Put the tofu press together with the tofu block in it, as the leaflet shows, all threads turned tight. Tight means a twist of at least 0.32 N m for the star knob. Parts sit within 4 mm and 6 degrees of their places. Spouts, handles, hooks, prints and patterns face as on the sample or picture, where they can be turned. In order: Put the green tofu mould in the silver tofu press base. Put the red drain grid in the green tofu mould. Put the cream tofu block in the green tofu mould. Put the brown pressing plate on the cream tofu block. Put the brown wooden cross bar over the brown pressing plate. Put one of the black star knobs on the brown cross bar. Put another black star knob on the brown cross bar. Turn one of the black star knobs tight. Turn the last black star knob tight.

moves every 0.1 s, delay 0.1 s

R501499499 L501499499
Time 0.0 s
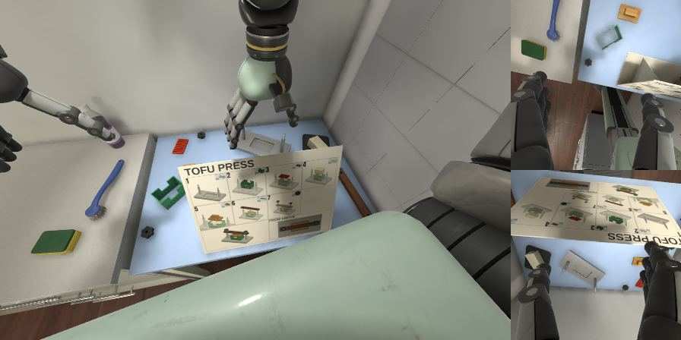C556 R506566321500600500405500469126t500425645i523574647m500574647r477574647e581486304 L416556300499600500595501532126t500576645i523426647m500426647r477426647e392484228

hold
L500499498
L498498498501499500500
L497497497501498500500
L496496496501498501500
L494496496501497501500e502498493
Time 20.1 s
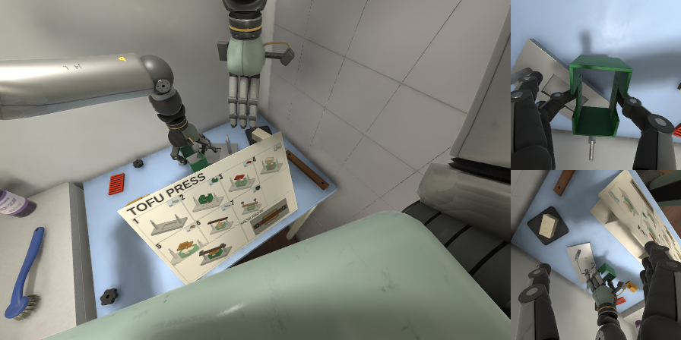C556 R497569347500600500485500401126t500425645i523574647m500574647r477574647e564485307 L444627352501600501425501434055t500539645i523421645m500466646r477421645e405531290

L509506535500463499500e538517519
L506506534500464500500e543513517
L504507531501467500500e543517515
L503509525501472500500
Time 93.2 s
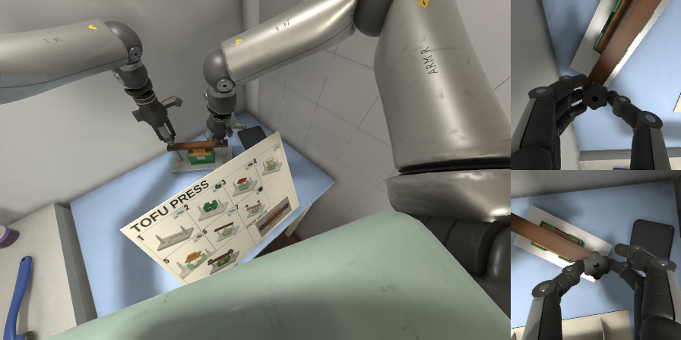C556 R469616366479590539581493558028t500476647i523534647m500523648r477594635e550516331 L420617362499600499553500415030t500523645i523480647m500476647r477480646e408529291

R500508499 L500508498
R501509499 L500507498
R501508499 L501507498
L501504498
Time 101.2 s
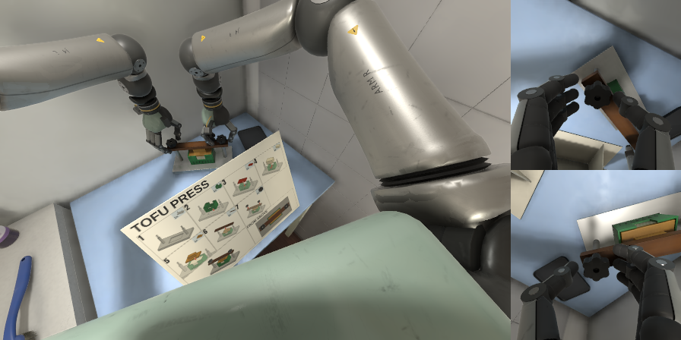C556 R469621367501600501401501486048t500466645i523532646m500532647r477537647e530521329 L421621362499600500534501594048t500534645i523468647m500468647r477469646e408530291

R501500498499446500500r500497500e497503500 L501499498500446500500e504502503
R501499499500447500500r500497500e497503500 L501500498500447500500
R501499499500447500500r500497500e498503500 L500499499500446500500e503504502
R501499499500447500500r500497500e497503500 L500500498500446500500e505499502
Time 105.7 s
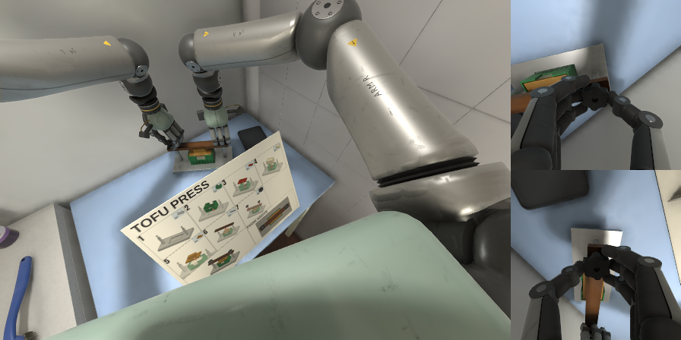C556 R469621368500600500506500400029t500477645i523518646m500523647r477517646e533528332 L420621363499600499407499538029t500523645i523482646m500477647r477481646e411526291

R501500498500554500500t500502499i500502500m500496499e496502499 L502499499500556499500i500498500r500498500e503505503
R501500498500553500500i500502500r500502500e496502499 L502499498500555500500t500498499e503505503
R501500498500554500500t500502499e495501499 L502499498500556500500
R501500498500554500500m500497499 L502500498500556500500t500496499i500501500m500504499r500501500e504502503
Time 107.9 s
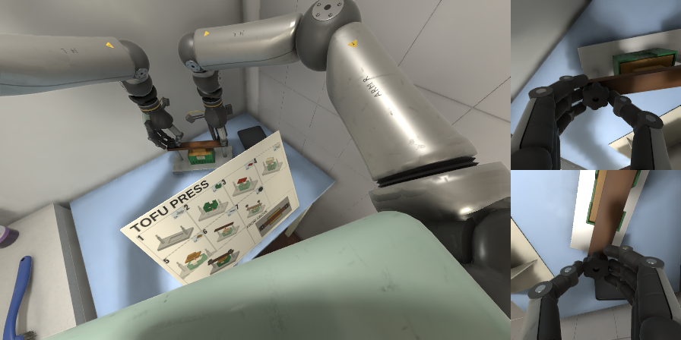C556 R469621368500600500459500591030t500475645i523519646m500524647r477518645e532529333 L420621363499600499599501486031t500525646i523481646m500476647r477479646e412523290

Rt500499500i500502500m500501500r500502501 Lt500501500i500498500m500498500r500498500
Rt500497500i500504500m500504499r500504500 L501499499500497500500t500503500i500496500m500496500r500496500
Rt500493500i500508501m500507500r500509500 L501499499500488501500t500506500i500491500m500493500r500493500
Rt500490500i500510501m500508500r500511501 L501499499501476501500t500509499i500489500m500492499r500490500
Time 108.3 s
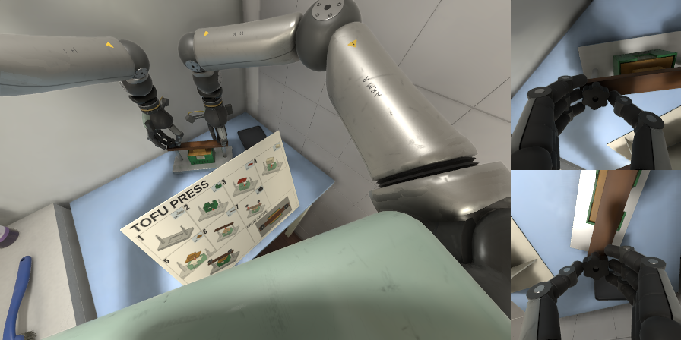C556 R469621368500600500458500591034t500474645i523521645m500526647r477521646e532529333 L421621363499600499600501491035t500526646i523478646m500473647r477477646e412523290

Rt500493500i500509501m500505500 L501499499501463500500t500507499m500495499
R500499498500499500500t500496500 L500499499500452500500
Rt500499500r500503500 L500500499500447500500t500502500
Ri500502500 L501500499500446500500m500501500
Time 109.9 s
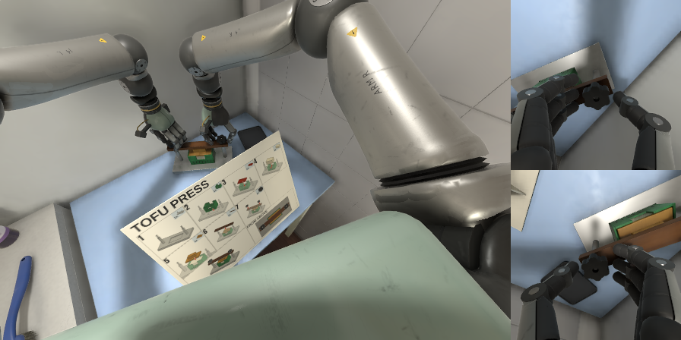C556 R468622368500600500400500501048t500466645i523532646m500532647r477532647e529521329 L420621363498600500401499514048t500534645i523468646m500468646r477468646e409531292

R501499499500447500500e498504501 L501500498500447500500e504502502
R502500499500447500500e499505501 L501499498500447500500e503501502
R501500499500447500500e498504500 L501499499500447500500e504502502
R501499498500446500500e497503500 L501499499500446500500e504503502
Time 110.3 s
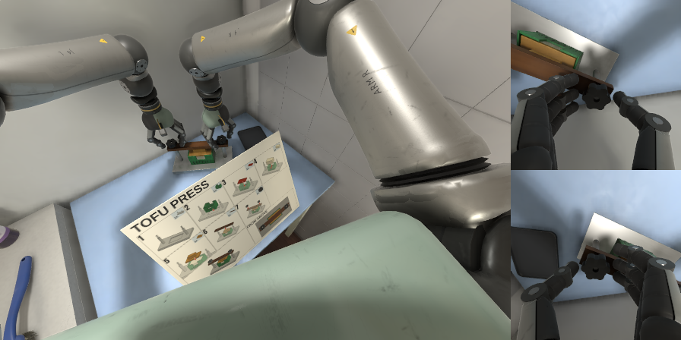C556 R469621367500600500422501437048t500466645i523532646m500532647r477532647e530521329 L421621363499600499415499448048t500534645i523468646m500468646r477468646e409531291

R500499499500446500500e497501500 L500499498500446500500e504503502
R500499499500445500500e497502500 L500499498500445500500e503502502
R501499499500447500500e497503500 L501499498500446501500e503503502
R501499499500447500500e497503500 L501499498500448501500e503505503
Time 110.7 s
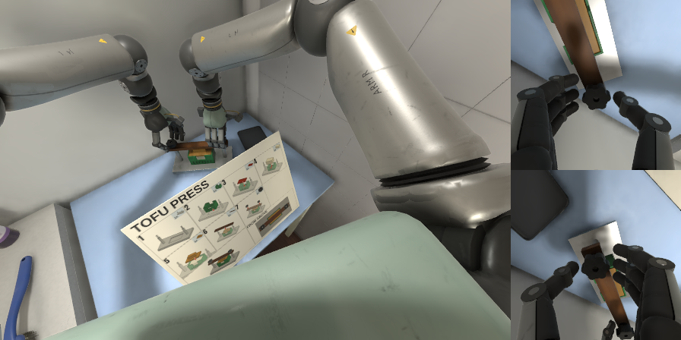C556 R468622367500600501492501400048t500466645i523532646m500532647r477532647e530521329 L420622363499600499479499402048t500534645i523468646m500468646r477468646e409531291

R501499499500447500500e497502499 L501499499500457500500e504503503
R501500498500447500500e497503500 L500499499500468500500e504501502
R501500498500446500500e497503500 L501499498500482500500
R501499499500446500500e497502500
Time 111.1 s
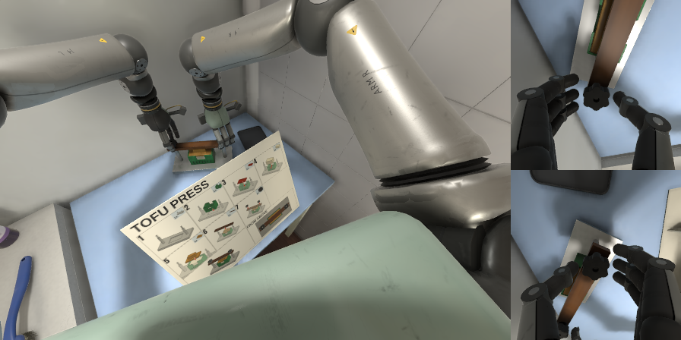C556 R469622367500600501565500424048t500466645i523532646m500532647r477532647e530521329 L420621363499600499535500406048t500534645i523468646m500468646r477468646e409531292

R501499499500446500500e496501499
R501499499500446500500e497503500
R501499498499446500500e497504500
R501499499499446500500e497503500
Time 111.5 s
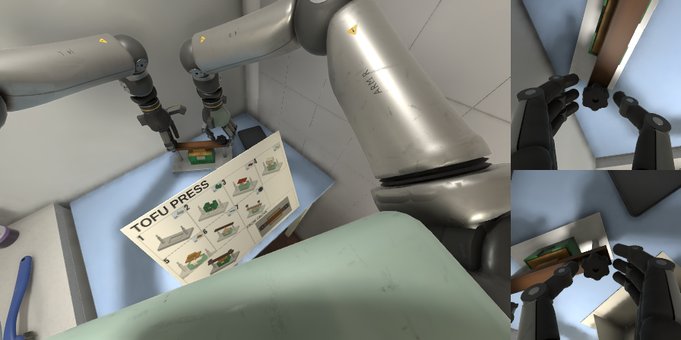C556 R469621367500600500600500504048t500466645i523532646m500532647r477532647e530521329 L421621363499600499537500407048t500534645i523468646m500468646r477468646e409531292

R501499499500446500500e497503500
R500499499500448501500e498503500
R501499499500456501500
R501499499500467500500
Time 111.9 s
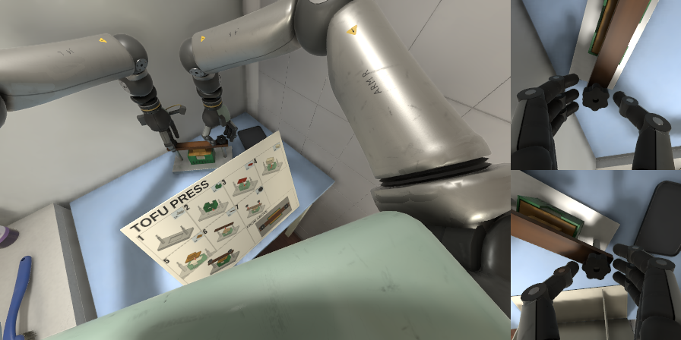C556 R469621368500600500571500570048t500466645i523532646m500532647r477532647e530520329 L421621363499600499537500407048t500534645i523468646m500468646r477468646e409531291

R500499498500481500500
hold
hold
hold
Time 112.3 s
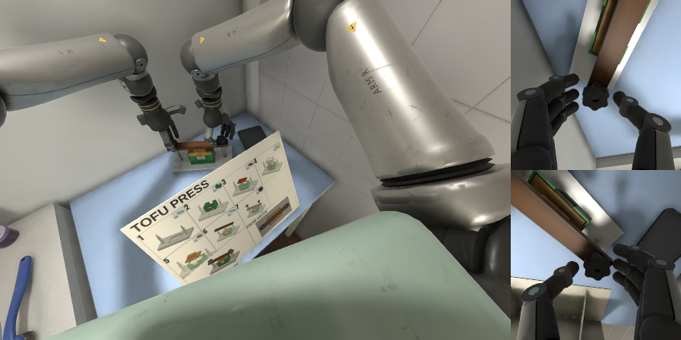C556 R468621367500600500559500581048t500466645i523532646m500532647r477532647e529519328 L421621363499600499537500407048t500534645i523468646m500468646r477468646e409531292

R502499499501500500500t500503500i500497500m500496500r500496500 L501499499501500500500t500496500i500503500m500503500r500503500
Rt500507500i500493500m500493500r500493500 L501499498t500493500i500507500m500507500r500507500
Rt500510500i500490500m500490500r500489500 Lt500490500i500510500m500510500r500510500
R501499499t500505500i500495500m500495500r500495500 Lt500497499i500501500m500501500r500501500
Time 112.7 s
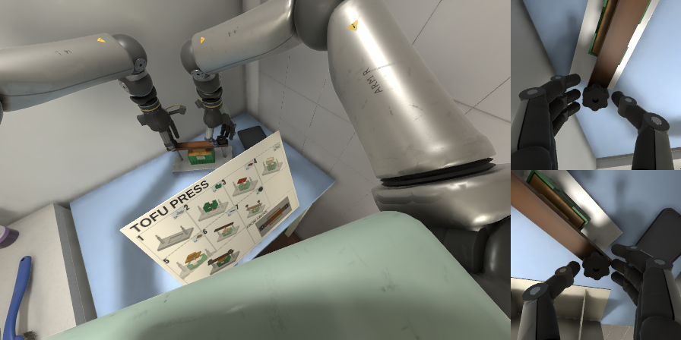C556 R469621367500600501558499581037t500471645i523527646m500526647r477526647e529519328 L421621363499600500537500407038t500529645i523473647m500474646r477473647e408531291

Rt500505500i500495500m500495500r500495500 Lt500489497i500505499m500505499r500505499
R502499499500502500500t500502499i500499500m500498499r500499499 L501499499500502500500t500482494i500508498m500508498r500508498
R502499499500512500500t500510497i500495499m500494498r500494498 L501499498500512500500t500477492i500513497m500513497r500513497
R501499499500525500500t500516494i500493498m500491497r500492497 L501499498501524500500t500482494i500509498m500511498r500509498
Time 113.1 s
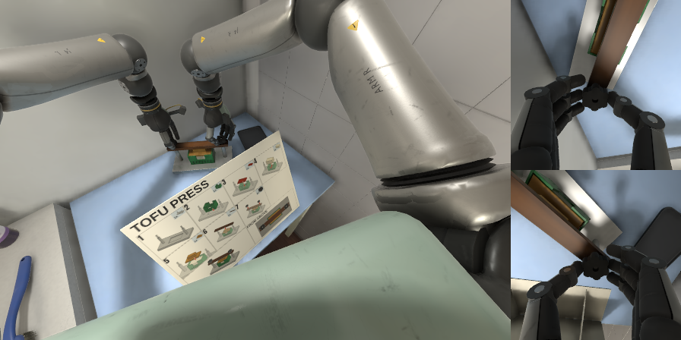C556 R469621368500600501561499579031t500474645i523523646m500524647r477522646e530519328 L421621362499600500534500406029t500522643i523479645m500476646r477479645e408531291

R501499499500538500500t500510497i500496499m500494499r500495499 L501499500501538500500t500482493i500506498m500513496r500506498e507491501
R501499500500549500500i500497500m500492499 L501499500500549501500t500485494i500502499r500502499
R502499500500553500500m500492498 L501499501500553501500t500485495i500502500m500516496r500502500
R503499500500554500500t500508498i500499500m500491498 L502499501500555500500t500488496i500500501m500515497r500501501e507497502
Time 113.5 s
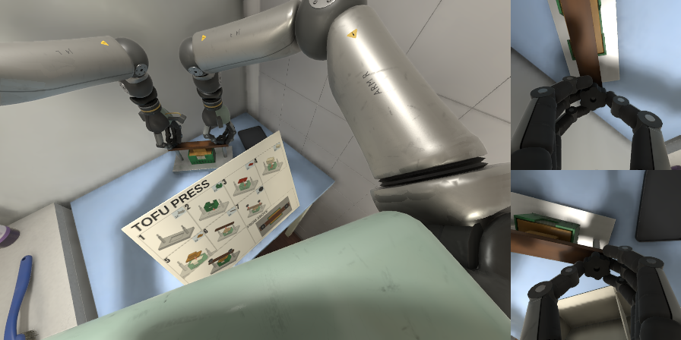C556 R469621368500600500598499520028t500477644i523518646m500524647r477517645e531525331 L421622362499600500467500406027t500520643i523487643m500475646r477486643e410526291

R503499499500553500500t500509498r500499500 L502499500500555500500t500489497m500514497r500500501e504503503
R502499499501553500500t500511497m500491498e501509503 L503499500500554500500t500490497i500498501m500510498r500499501
R502499499501553500500t500512496i500498499m500490497r500497499e499504501 L503499500500554500500t500493498i500497501m500509498r500497501e505502503
R503499498500553500500e498504500 L504499499500554500500t500496499i500496501m500507499r500496501e503505503
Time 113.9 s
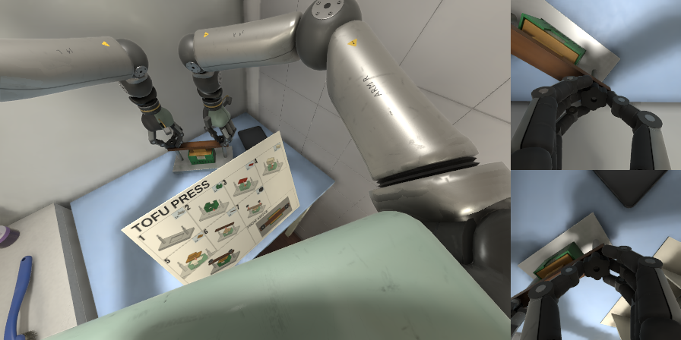C556 R469622368500600501588500453028t500477644i523517645m500523647r477516645e533528332 L420622362499600500414499449028t500521644i523486644m500475647r477486645e410525290

R503499498500554500500t500510497m500490498r500498500e498502500 L504500499500555500500t500497499i500496501m500506499r500495501e504506503
R503499498500554500500t500509498i500500501m500491498r500500501e498502500 L504500498500555500500t500498500i500496501m500505499e504505503
R503499498500554500500t500507498i500501501m500493498r500502501e497502500 L504500498500555500500m500506499e504504503
R503499498500553500500t500506499i500502501e497500499 L503500498500554500500t500494498i500499500e504503503
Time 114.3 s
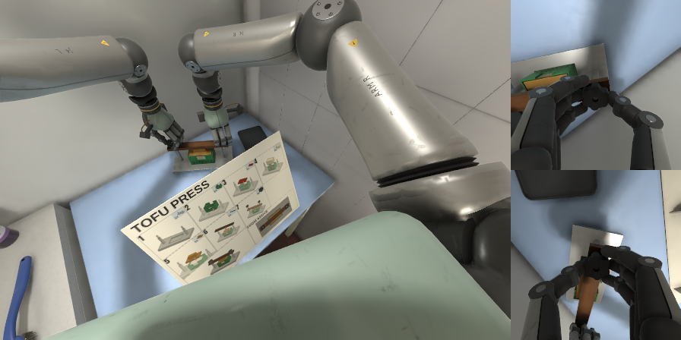C556 R469621368500600501519501402028t500477645i523517645m500523647r477515645e533529332 L421621363499600500406499535029t500524645i523481646m500477647r477481646e410526290

R502499498500554500500t500504499i500503501m500495499r500503501e497501500 L503500498500555500500t500491497i500502500m500506498r500501500e505504503
R502499498500553500500t500503500r500503501e497502500 L503500498500554500500e503505502
R502500498500553500500t500502500i500503501m500496499e497502500 L503500498500554500500t500490497e504504503
R502500498500553500500e497502500 L503499497500554500500r500501500e504503503
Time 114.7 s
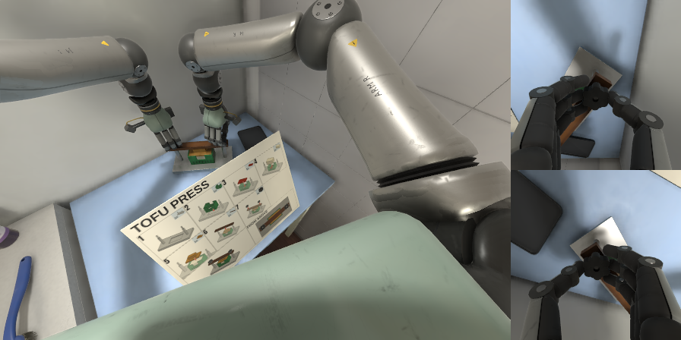C556 R469621368500600500451501413029t500477645i523519646m500523647r477517646e533528332 L420622363499600501451499587028t500523645i523483646m500477646r477482646e410526290

R502500498500553500500t500501499r500502500e497502500 L503499497500554501500t500491498e504504503
R502500498500553500500i500501500m500496499e497502499 L503500497500554500500t500492498m500506499e503505503
R502499498501554500500i500501500e497504500 L503500497500555500500i500499500
R501499498501553500500e497503500 L502499497500554500500t500494498m500505499r500499500e505502503
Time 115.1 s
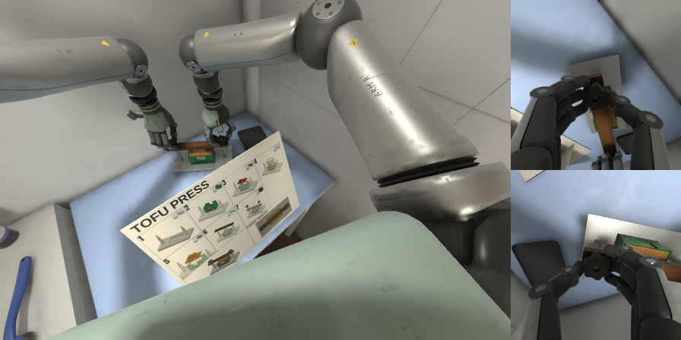C556 R469621367500600500404500473029t500476645i523520647m500524647r477519646e533528332 L421622363499600501528499596028t500523645i523483646m500477647r477482646e410526290

R501499498500554501500t500505499i500499500m500494499r500499500e496501499 L502499497500554501500i500498500e503505504
R501499499500553500500t500508498i500497499m500492498r500497499e496502500 L502500497500554500500t500496499m500504499r500498500e503504502
R501499499500553500500t500510497i500496499m500491498r500496499e496502500 L502500496500554500500e504503503
R501499499500552500500t500509498 L501500497500552500500t500495499m500505499e503504503
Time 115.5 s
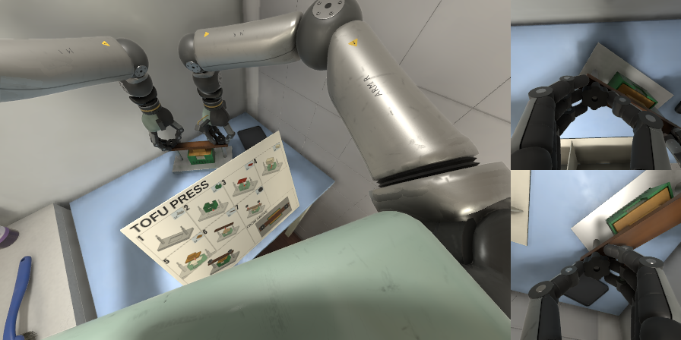C556 R469622367500600500419500559028t500477645i523519646m500523647r477517645e533528332 L421622363499600501593501538029t500523645i523481646m500476647r477481646e410526290

R501499499500543500500t500507498i500499499m500493498r500499500e497504500 L501500497500543500500t500493498i500501500m500506499r500501500
R501499499501532500500t500504499i500501500m500494498e497500499 L501500497500533500500t500492498m500507499r500502500
R501499499501518500500t500503500m500494499r500502501 L501500497500519500500m500508498
Rt500502500i500502501m500495499 Lt500493498i500501500m500507498
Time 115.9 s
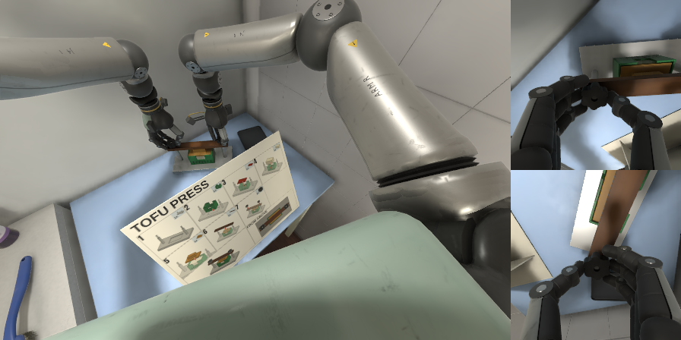C556 R469622367500600501456499590029t500477645i523518646m500524647r477516645e533529333 L421622363499600501600501490028t500521645i523482646m500476647r477482646e410524290

R501499500500501500500t500501500i500502501r500502501 Lt500496499i500499500m500506498r500499500
Lt500498499
Rm500497499 Lm500504499
Rt500501500i500500499m500499500 L500499498t500499500i500501500m500502500r500501500
Rt500501500m500501500 Lt500499500i500501500m500500501r500501500
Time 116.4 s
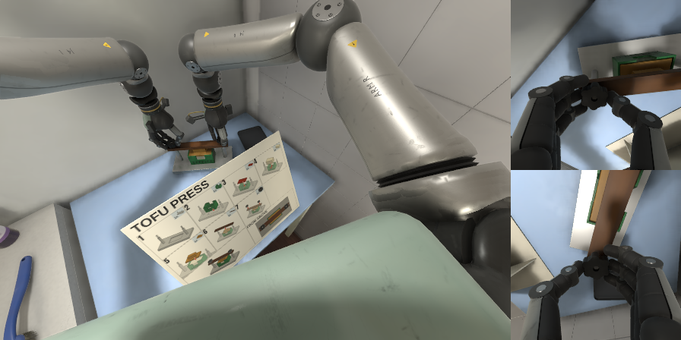C556 R469622368500600501457499590030t500476646i523519646m500524647r477518646e532529333 L421622363499600501599501489030t500523645i523482646m500475647r477482646e411524290

Rt500499500m500501500 Lt500501500i500499500m500499500r500500499
R501499499500499500500i500501501m500502500r500501500 Lm500499500r500499500
Rt500499500i500502501r500502500 Lt500501500i500498500m500499500r500498500
Rt500497500i500504501m500504500r500504500 Lt500503500i500497500m500497500r500496501
Rt500493499i500507500m500506499r500509500 L501499499500499501500t500507500i500492501m500494500r500491501
Rt500489499i500511500m500508499r500512500 Lt500512500i500489501m500492500r500488501
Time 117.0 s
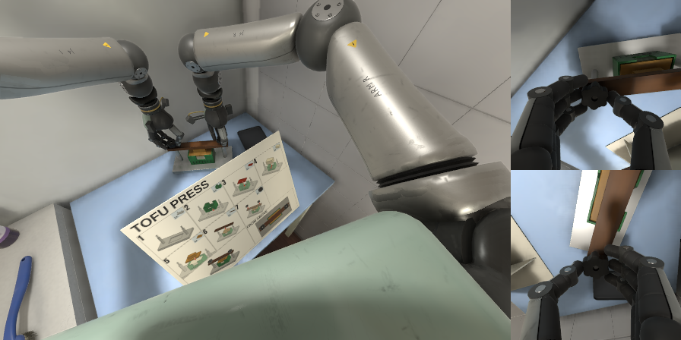C556 R469621368500600501456500590034t500474646i523521646m500526647r477520646e532529333 L421622363499600501599501489033t500524645i523480646m500474647r477481645e411524290

R501499498500499500500t500493499m500505499 Lt500509500i500490501
Lt500505500m500498499
Rr500503500 Lr500497500
L501499498500499500500i500498500
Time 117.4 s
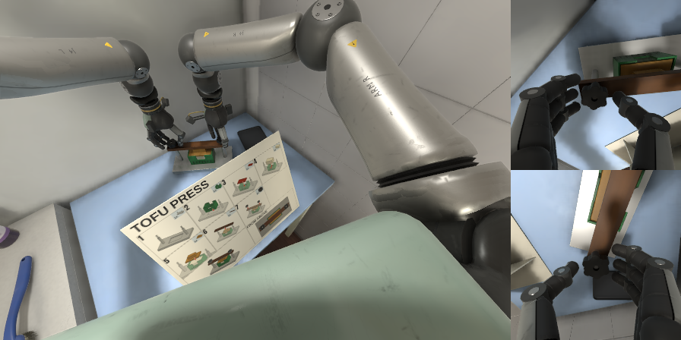C556 R469621368500600501455500590048t500466645i523531646m500532646r477531646e532529333 L421622363498600501600502490049t500533645i523470647m500467647r477470646e411524290

Lm500501500
R501499499500499500500
hold
R501499499500498500500 L500499499500498500500
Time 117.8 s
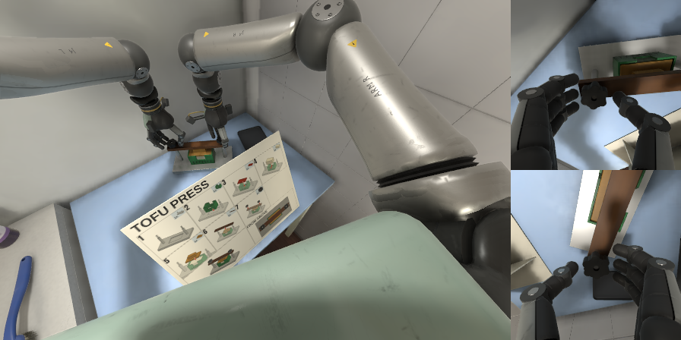C556 R469621368500600501455500589049t500466645i523532646m500532646r477532646e532529333 L421622363498600501600502491048t500533645i523468647m500468646r477469646e411524290

R501500499500489500500 L500500499500489500500
R501500499500478500500 L501500499500478500500
R501500498500464500500e495492496 L501500499500463500500
R500499498500453501500 L500499499501453500500
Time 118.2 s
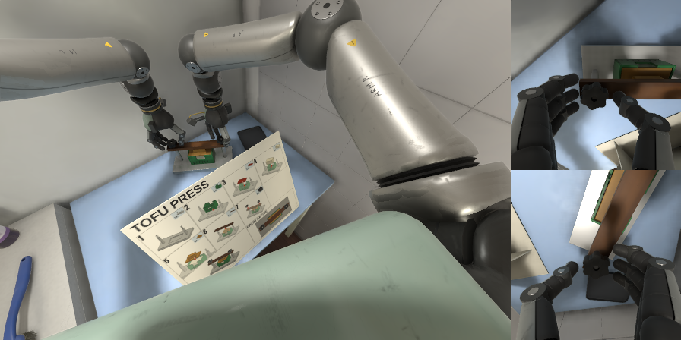C556 R469622368500600500435500576049t500466645i523532646m500532646r477532646e532526332 L421622363498600500599501515048t500533645i523468647m500468647r477468646e410527291

R500498498500448501500 L500499498501448499500
R501499498500446500500 L500498498500446499500
R501499499500447500500 L501499499500447500500e503511504
R501499499500446500500e495499498 L501499499500446500500e505504503
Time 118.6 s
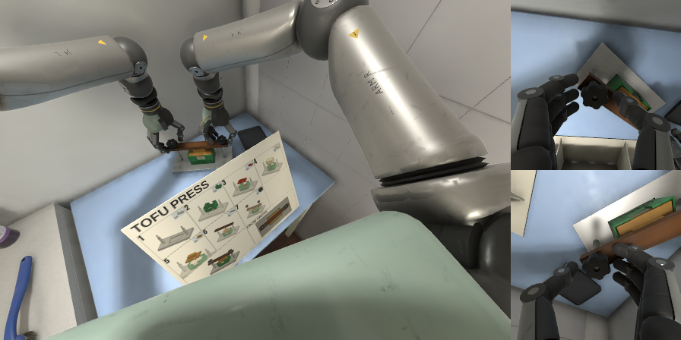C556 R469622367500600500400500509049t500466645i523532646m500532646r477532646e531522330 L421622363499600500560500580048t500533645i523468647m500468647r477468646e408531291

R501499499500447500500t500501500 L501499499500447500500e504504503
R501500499500447500500e496502499 L501499499500447500500e504502503
R501499499500447500500e497505501 L501500498500447500500e505501502
R501499499500446500500e498505501 L501499498500446500500e504502502
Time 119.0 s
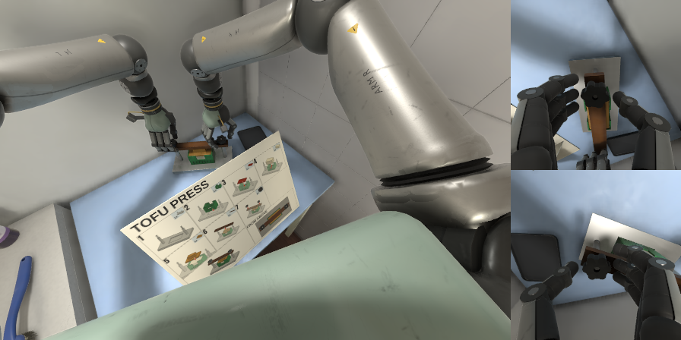C556 R469621368500600500424500435048t500466645i523532646m500532646r477532646e530521329 L421622363499600500485499599048t500533645i523468647m500468647r477468646e408531291

R501499499500446500500e496502500 L501499499500446499500e504503503
R501500498500446500500e496502500 L500499498500446499500e504501502
R501499499500446500500e497503500 L500499498500446500500
R501499499500446500500e497504500 L501499498500446500500e504504503
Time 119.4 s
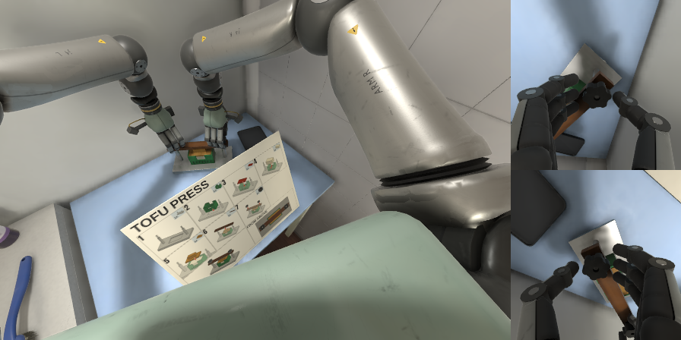C556 R469622368500600500484500401048t500466645i523532646m500532646r477532646e530521329 L421622363499600500425499566048t500533645i523468647m500468647r477468646e408531291

R501499499500446500500e497502500 L501500499500446500500e505500502
R501500498500446500500e496502500 L501499499500446500500e505501502
R501499499500446500500e497503500 L501499498500446500500e503503503
R500499499500446500500e497503500 L500499498500446500500e503503502
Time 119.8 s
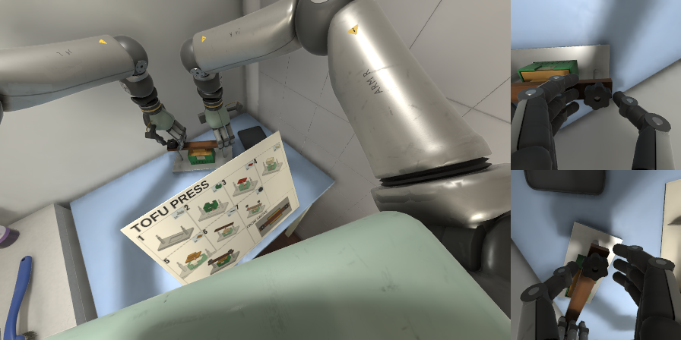C556 R469622368500600500559500419048t500466645i523532646m500532646r477532646e530521329 L421622363499600500400499492048t500533645i523468647m500468647r477468646e408531291

R500499499500447500500e497502500 L500499499500446500500e504503501
R501500498500446500500e497502499 L501499499500446499500e504503502
R501499498500446500500e498503500 L501499498500446499500e503502502
R501499499500446500500e498503501 L501499498500446500500e503503501
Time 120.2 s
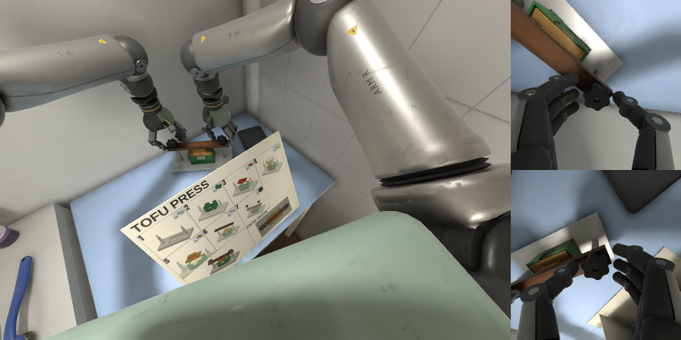C556 R469622368500600500599500486048t500466645i523532646m500532646r477532646e530521329 L421622363499600500436499423048t500533645i523468647m500468647r477468646e408531291

R501499499500446500500e497502500 L501499498500447500500e503502502
R501500499500448500500e497502500 L501500498500448500500e504502502
R500499499500457500500 L500499499500456500500
R501499499500467500500 L501499499500467500500e503504502
